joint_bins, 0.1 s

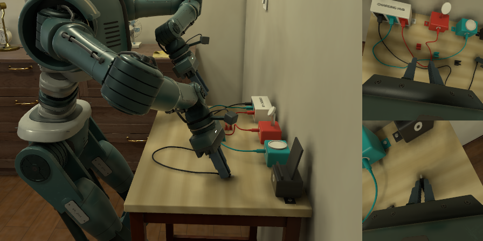R joints 78 52 -110 122 -140 73 101, 422 -224 17, 41 -13 -90, -29 -96 1, 9. L joints 91 31 -105 136 -131 86 104, 373 72 135, 52 -6 -85, -11 -99 1, 30. Torso joints 372. Base. Camera 358 -1059 496, -5 92 -38, 100 4 -2

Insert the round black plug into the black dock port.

136 133 126 128 133 122 115 0 128 128 128 128 128 128 128 69 128 128 128 128
